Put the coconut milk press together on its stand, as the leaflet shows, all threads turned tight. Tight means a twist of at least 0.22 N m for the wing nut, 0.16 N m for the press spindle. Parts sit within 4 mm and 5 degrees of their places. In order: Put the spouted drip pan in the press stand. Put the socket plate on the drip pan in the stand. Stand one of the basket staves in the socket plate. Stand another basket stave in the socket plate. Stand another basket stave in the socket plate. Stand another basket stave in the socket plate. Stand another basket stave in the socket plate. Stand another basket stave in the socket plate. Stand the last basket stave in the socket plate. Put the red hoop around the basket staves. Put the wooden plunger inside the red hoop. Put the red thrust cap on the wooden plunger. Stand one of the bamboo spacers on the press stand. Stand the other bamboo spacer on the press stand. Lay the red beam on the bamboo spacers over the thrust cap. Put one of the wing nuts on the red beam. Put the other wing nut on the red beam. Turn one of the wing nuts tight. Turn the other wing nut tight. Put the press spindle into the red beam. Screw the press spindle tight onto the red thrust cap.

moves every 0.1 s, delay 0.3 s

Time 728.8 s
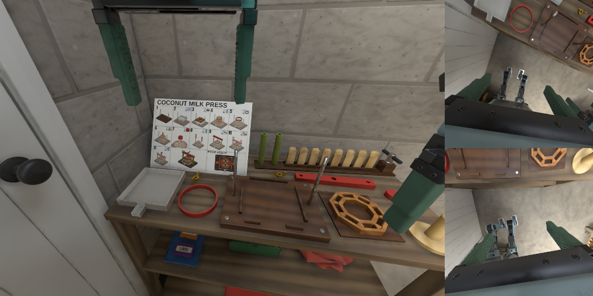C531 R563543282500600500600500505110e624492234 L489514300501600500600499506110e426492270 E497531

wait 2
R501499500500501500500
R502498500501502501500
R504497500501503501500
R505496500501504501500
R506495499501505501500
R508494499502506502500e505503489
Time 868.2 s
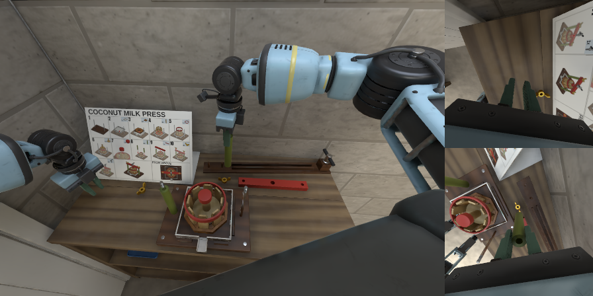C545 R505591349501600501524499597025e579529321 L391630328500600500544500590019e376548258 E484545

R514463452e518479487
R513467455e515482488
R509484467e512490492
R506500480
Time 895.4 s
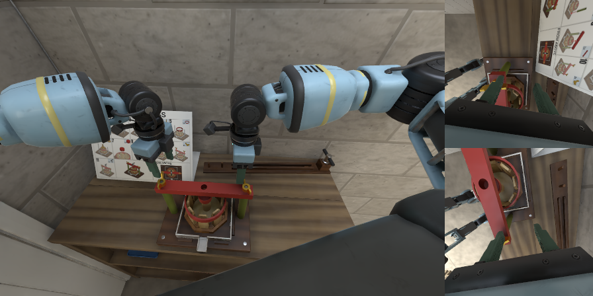C545 R514601329500600499504501600062e591534319 L458601333500600499529501596062e405533280 E484545

R503500474500501499500 L496500474
R491500474 L485500478
R480500482e481495508 L477501488499501500500e480496488
R475500494e475495510 L473501500
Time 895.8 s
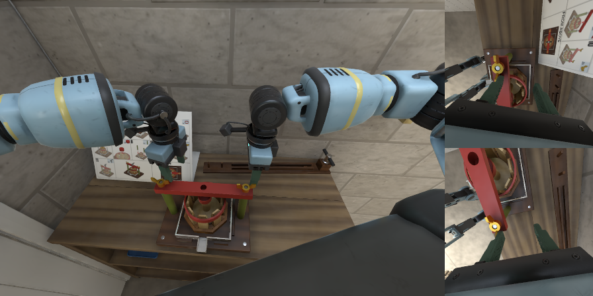C545 R522601324500600499507501600061e598535316 L464601326500600500531500595062e403532279 E484545

R476500508500501500500e476498509 L478500514
R481500519e483500506 L486500523500500500500
R493500526 L500499526
R506501527 L513500524
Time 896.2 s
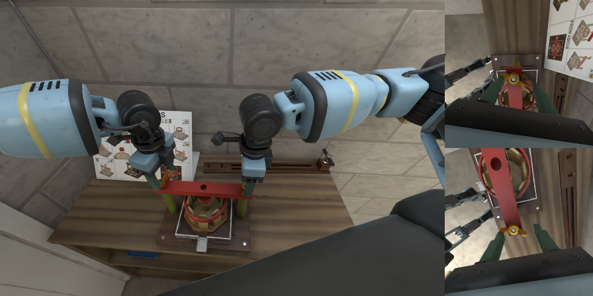C545 R514601319501600499507501600062e589533320 L455601322500600499531501595062e397531275 E484545

R518501520 L523501515
R525501510 L528501504
R526501495 L524500490
R522500483 L517500479
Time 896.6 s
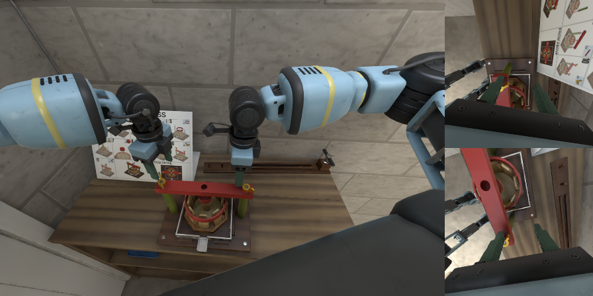C545 R512601328501600499508501600062e590534320 L456601333500600499532501595062e405533280 E484545

R510500476 L504500474
R498500474e500496500 L492500475
R486500478e488494505 L481500483
R477500486 L474500492
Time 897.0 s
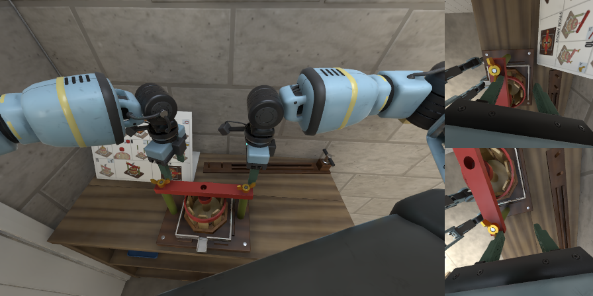C545 R522601325500600500508500600061e598535316 L465602327500600500532500595062e405532280 E484545

R473500500 L475500506
R476501513 L480502518
R487501523 L492501525
R498500527 L504500526
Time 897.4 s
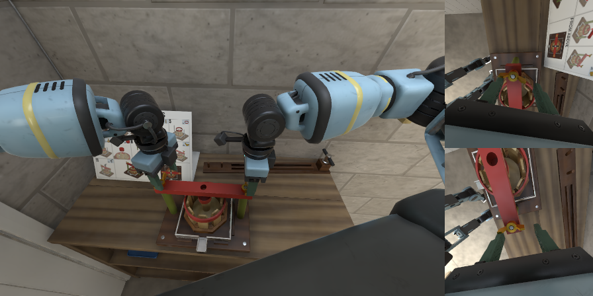C545 R515601318501600500508500600062e590534319 L457601322500600500532500595062e397532276 E484545

R507500522 L513500520
R511500513 L513500511
R503500490 L500500490e494494496
R494500468e495495501 L486500471
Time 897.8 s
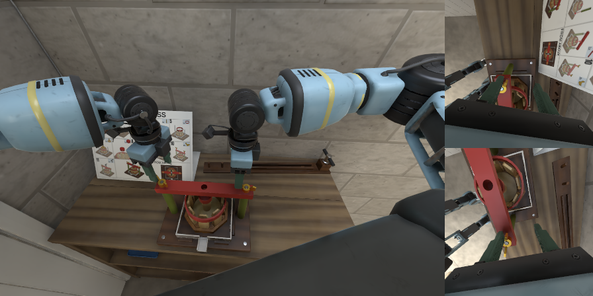C545 R511601327501600499508501600062e588535320 L454602331500600499531501595062e402534279 E484545

R493500463e495494501 L485500465
R500500471 L493500471
R510502485499500500500 L506503484
R516503496 L514503494
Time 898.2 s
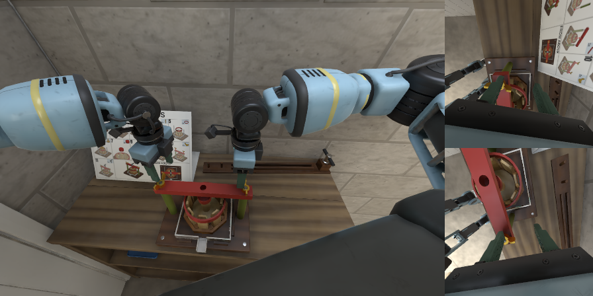C545 R511601320500600499508500600062e587533320 L453602325500600500532500595062e396531274 E484545

R511502501 L512501498
hold
R499500499
hold
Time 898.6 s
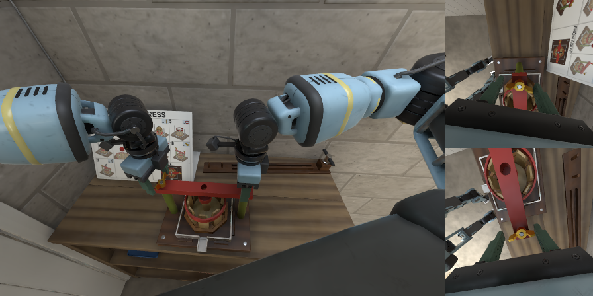C545 R515602315500600499508501600062e591534318 L456602319500600500532500595062e396531274 E484545

hold
R500500502501497500500 L499501501500498499500
R498500503502495500460 L497502502500495499460
R498500502501497500460 L497501501500496499460
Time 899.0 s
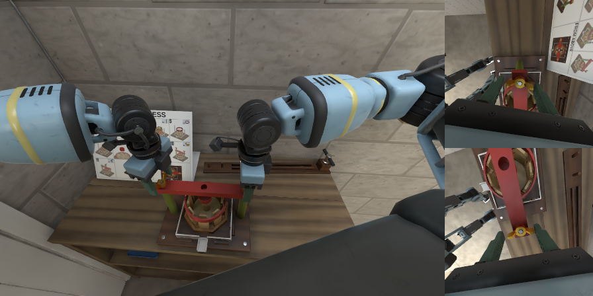C545 R515602315501600499508501600062e592534319 L456602319500600500532500595062e396531274 E484545

R499500501500499500460 L498500501500499500460
R500500500500500500490 L499500500500500500490
R500500500500503500490 L499500500501503500490
R500500500500517500490 L499500500500517500490
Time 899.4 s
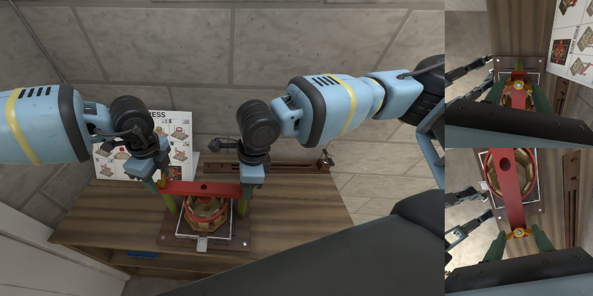C545 R515602316501600501503499600051e591534319 L455603319501600500527500596051e395531274 E484545

R500500500500532500500e500497500 L499500500500533500500
R500500500500539500500 L499500500500540500500
R500500500500539500500 L499500499500540500500e500501500
R500500499500532500500 L499500499500532500500
